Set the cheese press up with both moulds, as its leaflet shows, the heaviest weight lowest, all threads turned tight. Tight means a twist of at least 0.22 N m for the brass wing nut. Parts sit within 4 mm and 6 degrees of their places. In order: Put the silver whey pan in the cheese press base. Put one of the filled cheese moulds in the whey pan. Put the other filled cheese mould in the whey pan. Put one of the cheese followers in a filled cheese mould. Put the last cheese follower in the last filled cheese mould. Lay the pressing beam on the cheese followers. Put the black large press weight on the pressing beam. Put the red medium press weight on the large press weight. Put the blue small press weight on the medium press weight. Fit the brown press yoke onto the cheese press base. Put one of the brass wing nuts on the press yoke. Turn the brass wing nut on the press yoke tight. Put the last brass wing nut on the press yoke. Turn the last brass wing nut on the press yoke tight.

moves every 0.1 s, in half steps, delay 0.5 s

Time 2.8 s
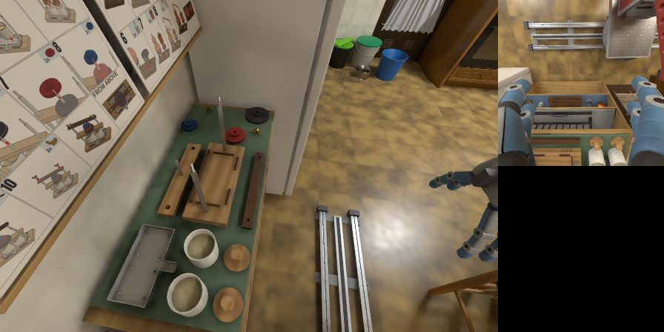C552 R603599296500600500484500401126t518426647i518574647m482574647r482426647e567490223

hold
R493502498500486500500
R482506497500464500500
R469510494500442500500
R461512494500424500500
R456512491500416500500
R458512491500414500500
R456514491500412500500
R456514491500412500500
R456514491501414502500
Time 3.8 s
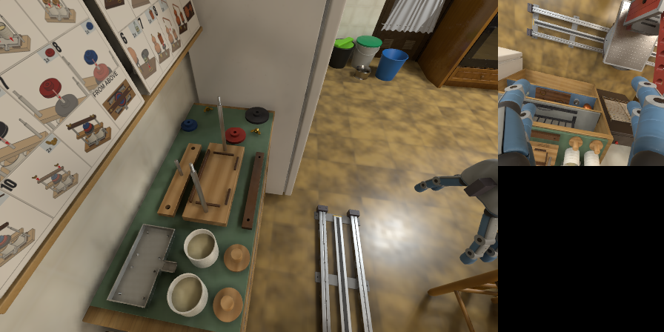C552 R599601295500600500516500401126t518426647i518574647m482574647r482426647e566489222

R458514491501414502500
R459512493500414500500
R456512491500414500500
R456514491500414500500
R456514491500414500500
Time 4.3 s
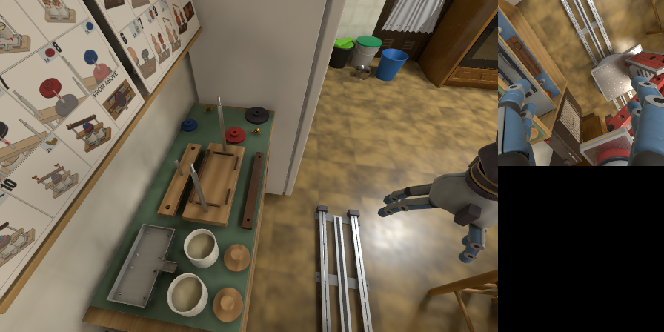C552 R587605293501600500583500445126t518426647i518574647m482574647r482426647e562488220

R457514493500412500500
R458514491499412502500
R458512491499414502500
R456512491500414500500
R456514491500414500500
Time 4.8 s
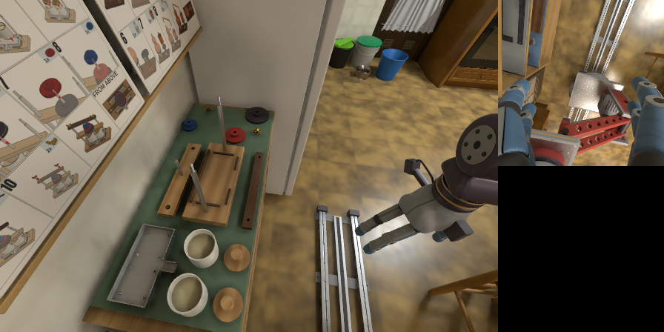C552 R575608291501600500597499523126t518426647i518574647m482574647r482426647e558487218

R458514491501414502500
R459514493501414502500
R457512493500414500500
R456514491500414500500
R456514491500414500500
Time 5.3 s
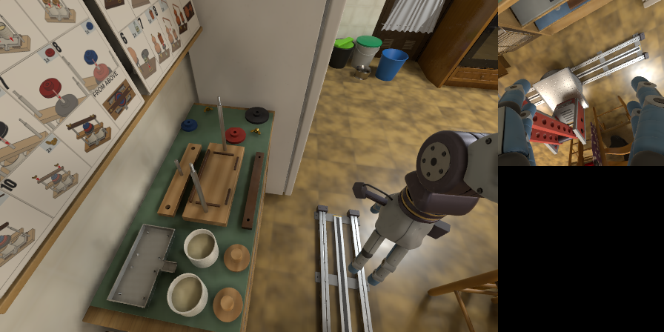C552 R563612288501600500550500587126t518426647i518574647m482574647r482426647e555487217

R456514491500412500500
R456512491498412501500
R458512491498414501500
R459514493501414502500
R459514493501414502500
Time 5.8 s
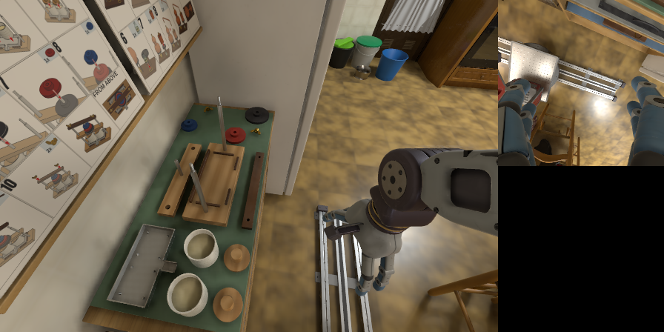C552 R552616286500600501471500596126t518426647i518574647m482574647r482426647e553487218

R456514491500414500500
R456514491500414500500
R456514491500414500500
R458514491498414501500
R458512491498412501500
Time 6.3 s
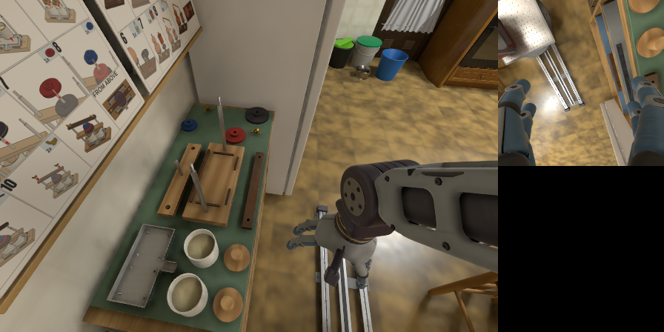C552 R540619284500600500410500544126t518426647i518574647m482574647r482426647e549488219

R457512493501412502500
R456514491501414502500
R458514491500414500500
R458514491500414500500
R463512494500424500500
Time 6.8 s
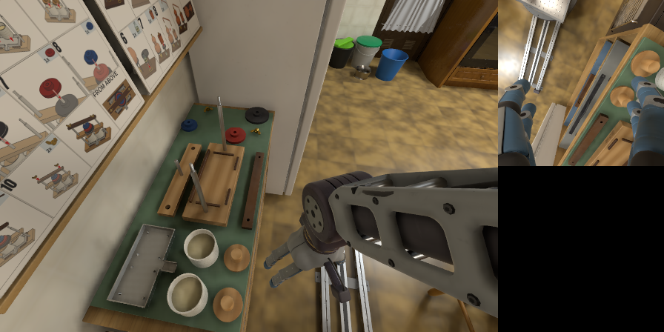C552 R528623281501600500406500465126t518426647i518574647m482574647r482426647e545488222

R469510494500440500500
R480506495501462502500
R491502498501484502500
hold
hold
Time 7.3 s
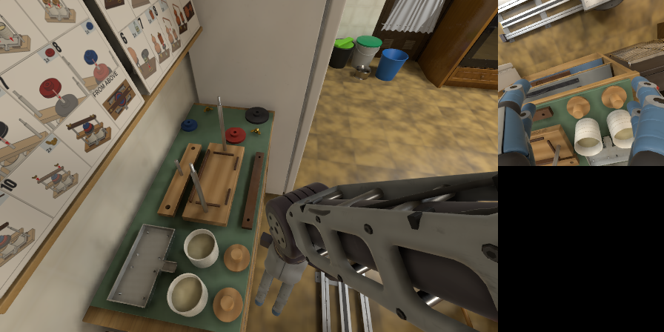C552 R516627279500600500461500408126t518426647i518574647m482574647r482426647e540490225

hold
B500498501
B500494503
B500488507
B500482510
B499476513
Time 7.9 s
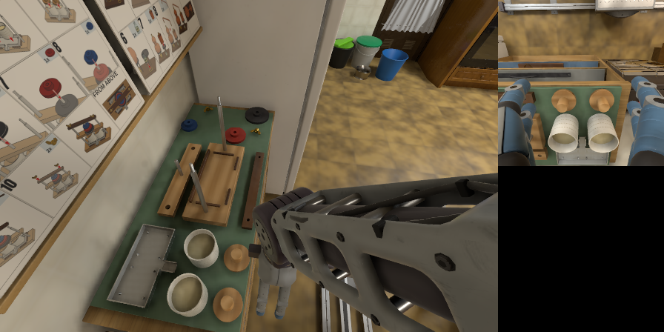C552 R513628278500600501484501401126t518426647i518574647m482574647r482426647e538490226

B499470516
B499465520
B497459523
B496454525
B496450527
